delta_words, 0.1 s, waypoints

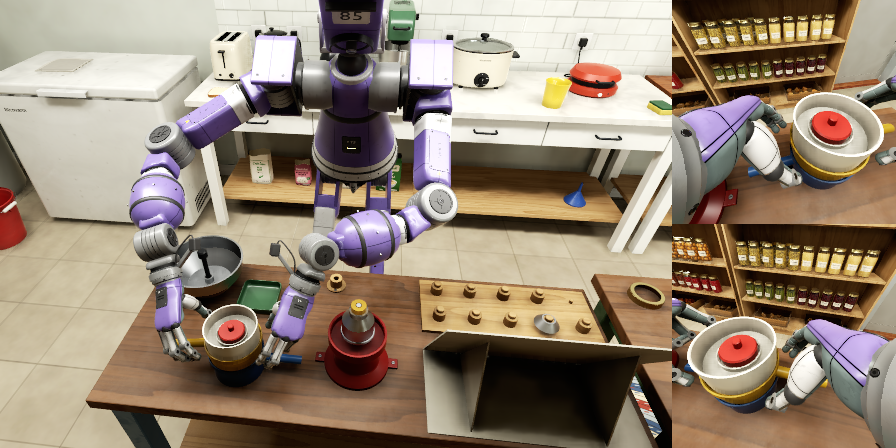R -285 736 553, 50 87 -6, -16 2 -99, 75, tips 14 1 124, 21 92 125, 4 91 125, -13 91 122. L -147 737 540, -50 87 3, 0 -4 100, 75, tips 14 -1 124, 23 -92 125, 6 -91 125, -10 -40 65. Base. Camera 827, 0 62 79, 100 0 0

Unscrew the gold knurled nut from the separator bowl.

R left 2 up 10 tipaway 0 close 1t499499500i499499500m500500500r500500500 L right 2 up 10 tipaway 0 open 1t499500500i500500500m500500500r500500500 B500500500
